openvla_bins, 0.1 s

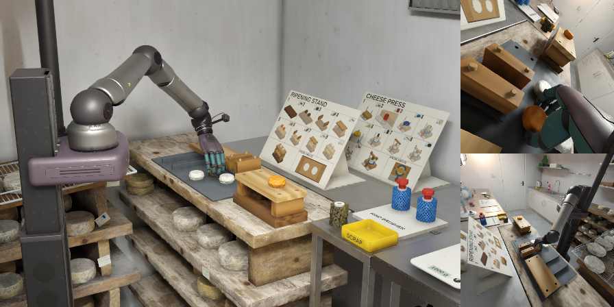R -53 62 2278, 0 95 30, 46 26 -85, 49, tips 15 15 124, 21 79 125, 4 79 126, -12 75 122, -28 77 109. Base. Camera 768, 0 -95 -30

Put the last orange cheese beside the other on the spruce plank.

129 124 127 128 128 128 89 128 129 128 128 128 128 128 126 128 128 128 128 128 128 128 128 128 128
